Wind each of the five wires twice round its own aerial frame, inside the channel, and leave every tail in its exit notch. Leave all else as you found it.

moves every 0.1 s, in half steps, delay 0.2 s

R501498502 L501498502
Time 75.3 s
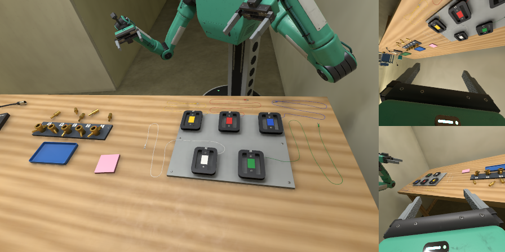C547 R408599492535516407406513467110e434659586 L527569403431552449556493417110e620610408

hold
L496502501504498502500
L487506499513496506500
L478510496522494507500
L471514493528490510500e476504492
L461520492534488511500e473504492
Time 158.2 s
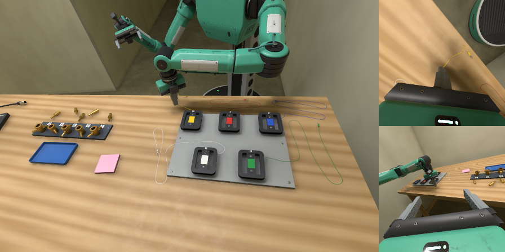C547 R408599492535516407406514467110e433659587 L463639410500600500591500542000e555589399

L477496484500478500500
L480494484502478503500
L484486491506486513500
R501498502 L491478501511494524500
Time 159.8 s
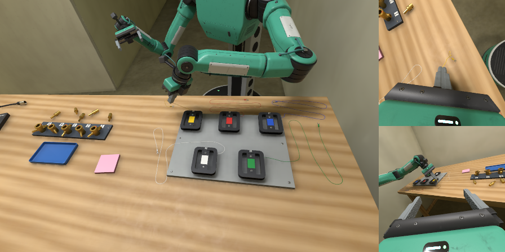C547 R408599492535516407406514467110e433659587 L460627399453588510564526573000e576595396

R501500502 L493492471497464502500
L496492469495466503500
L501492466492468503500
L505492461488470501500
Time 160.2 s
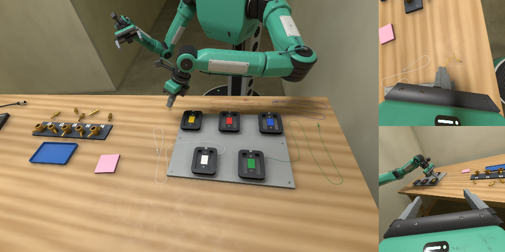C547 R408599492535516407406513467110e433659588 L459627392453588495542527587000e576594396

L512492456479478494500e496480498
L519494453474488486500
L527498453477490479500
L532504454482490476500
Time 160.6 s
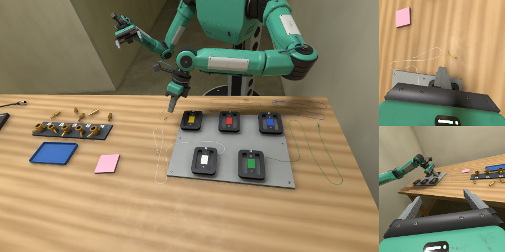C547 R408599492534516407406513467110e433659588 L461627384458588478523534591000e576592396

L540506456488488472500
R501498502 L543508459497486471500
L533512471507484478500
L521514477517482489500
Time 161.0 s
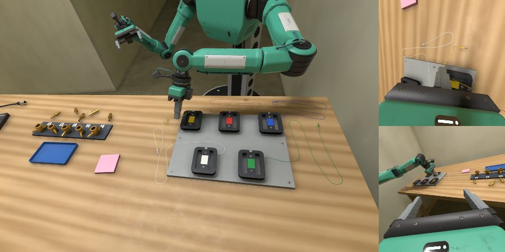C547 R408599492534516407406514467110e433659588 L469629375478591465524540588000e573588395

L518516481521482491500
L525516483521484491500
L530512487514488493500
L533508488509490492500
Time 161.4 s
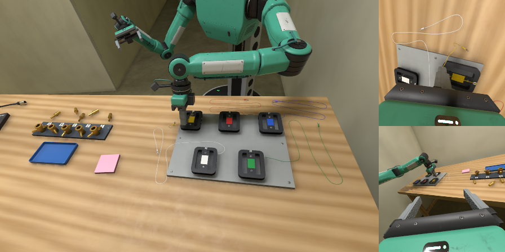C547 R408599492535516407406514467110e433659588 L475633370493596475517526595000e570588396

L528502491
L522500493499498496500
L516498494
hold
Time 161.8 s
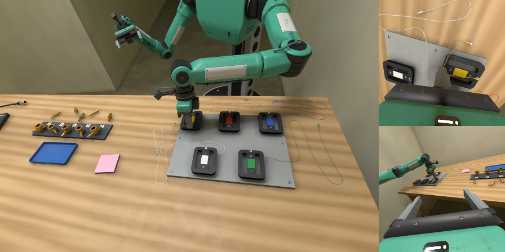C547 R408599492535516407406514467110e433659588 L480635369500599483511517598000e571589396

hold
hold
hold
L503498491
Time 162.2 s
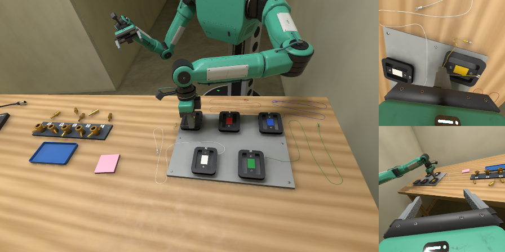C547 R408599492535516407406514467110e433659588 L482635369501599483511516598000e572589396

L504498488
L504498488
hold
hold
hold
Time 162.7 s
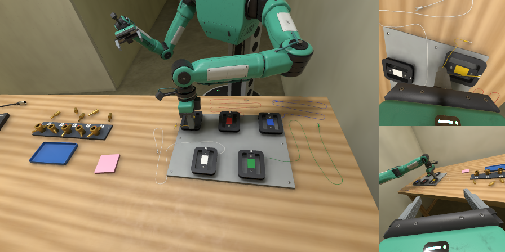C547 R408599492535516407406514467110e433659588 L482635369501599484511516598000e572589396

hold
L503496498
R503498501
hold
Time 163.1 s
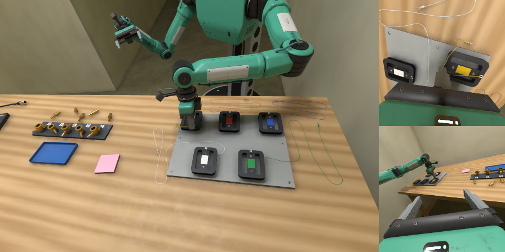C547 R408599492535516407406514467110e433659588 L482635368501599483511517598000e572589396

hold
hold
hold
hold
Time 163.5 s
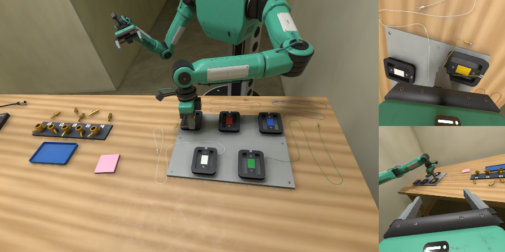C547 R408599492534516407406514467110e433659588 L482635367501599483511517598000e572589396

R501498502
L501496502
L501496502500500500510
hold
